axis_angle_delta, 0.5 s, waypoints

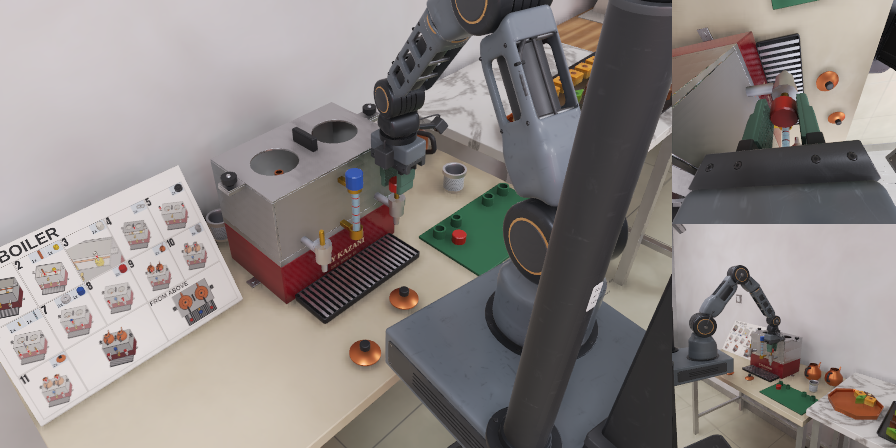R 470 -57 934, 0 0 -100, -99 -15 0, 31. Base. Camera -268 540 1604, 66 -40 -63, -55 -83 -5

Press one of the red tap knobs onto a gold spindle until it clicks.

position: 0.0 0.0 0.7; rotation: 0.23 0.97 0.02 0.3; gripper: 4.1
base: 0.0 0.0 0.0
